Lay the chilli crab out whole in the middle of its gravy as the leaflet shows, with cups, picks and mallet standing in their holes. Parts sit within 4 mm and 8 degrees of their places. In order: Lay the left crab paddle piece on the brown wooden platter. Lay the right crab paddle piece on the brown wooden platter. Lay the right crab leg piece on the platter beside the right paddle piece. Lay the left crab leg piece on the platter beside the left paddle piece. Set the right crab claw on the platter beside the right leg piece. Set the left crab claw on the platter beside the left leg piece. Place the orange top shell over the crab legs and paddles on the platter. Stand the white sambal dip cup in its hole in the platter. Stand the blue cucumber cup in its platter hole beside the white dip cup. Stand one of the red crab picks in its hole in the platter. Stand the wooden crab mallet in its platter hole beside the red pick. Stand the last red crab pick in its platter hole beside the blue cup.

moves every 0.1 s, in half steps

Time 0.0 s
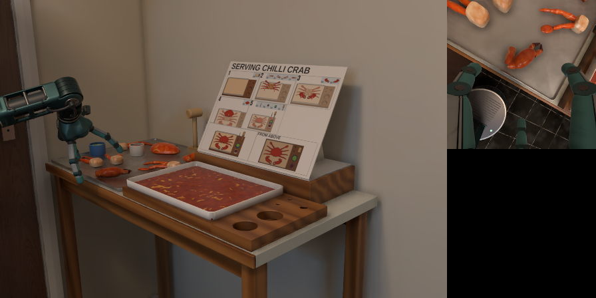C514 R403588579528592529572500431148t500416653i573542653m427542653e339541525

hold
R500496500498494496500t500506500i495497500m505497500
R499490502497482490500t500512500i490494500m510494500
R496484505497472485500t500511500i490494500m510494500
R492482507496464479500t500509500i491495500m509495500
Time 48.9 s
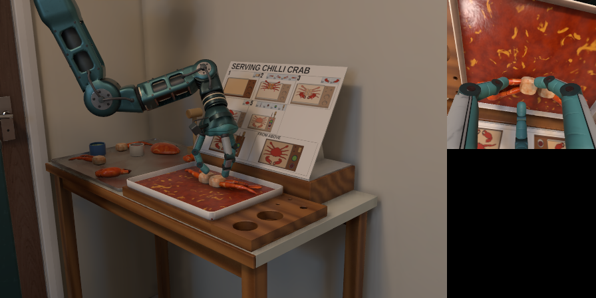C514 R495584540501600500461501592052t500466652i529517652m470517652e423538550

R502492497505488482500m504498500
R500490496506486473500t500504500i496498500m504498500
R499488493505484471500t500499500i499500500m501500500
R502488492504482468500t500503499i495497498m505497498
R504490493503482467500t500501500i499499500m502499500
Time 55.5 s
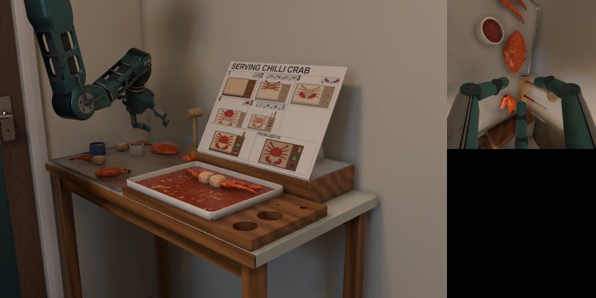C514 R441572643535574558582446519051t500466652i530517653m471517653e402542560

R446510598500536541500
R444512602497540537500
R442516605496542532500
R442520605495544529500
R443526604497546526500
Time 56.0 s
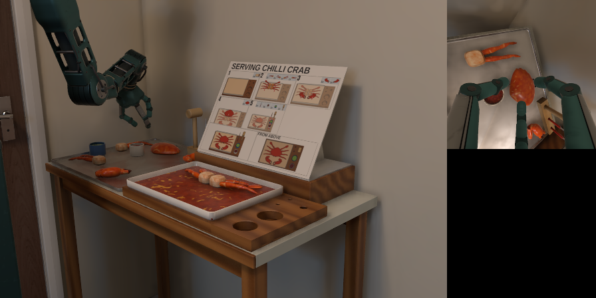C514 R426576670529586543596476485051t500466652i530517653m471517653e405535581

R451532590500542521500
R462534570502536517500
R477536544505528512500
R491536520505518507500
R500524504
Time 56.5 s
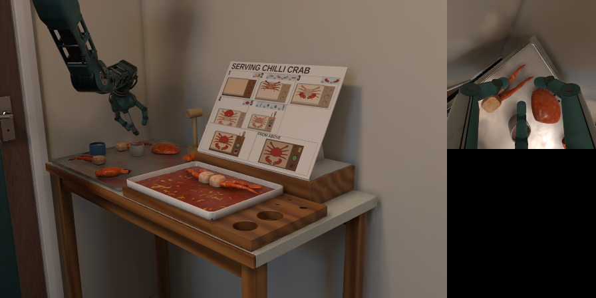C514 R417585685528590534590488457051t500466652i530517653m471517653e403529593

hold
hold
hold
R502520501503502499500
R502538501
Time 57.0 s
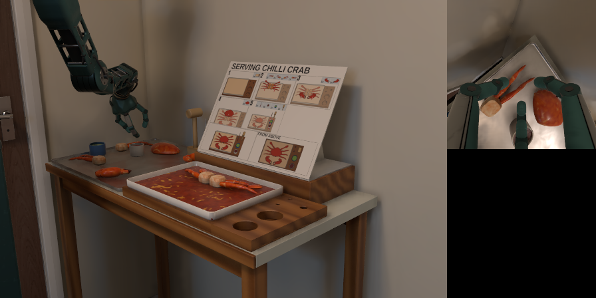C514 R417588686528589535589489456051t500466652i530517653m471517653e403529593

R500544500
R502538501
R500532500
R501522498
R500512500
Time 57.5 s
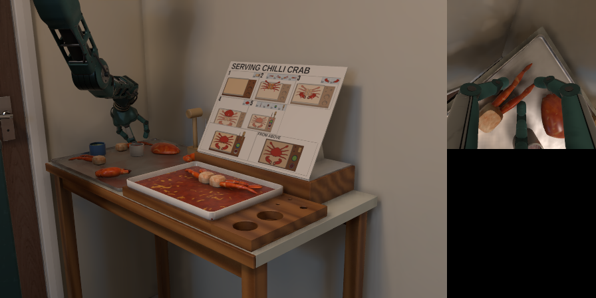C514 R417598686529589536589489455051t500466652i530517653m471517653e404528595

hold
hold
Rt500503500i497499500m502499500
Rt500508500i493496500m507496500
Rt500512500i489494500m510494500
Rt500502499i496498499m504498499
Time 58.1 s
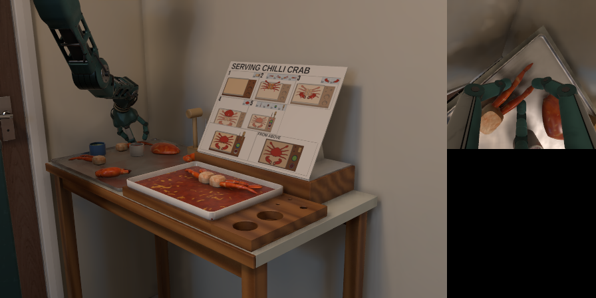C514 R417599686529589536589489455041t500471653i524514653m474515653e404527595

Rt500505497i494496496m509495495
R501500498t500510495i490494494m515491492
Rt500513495i489494494m515491493
Rt500515495i491495496m515491494
R500498500
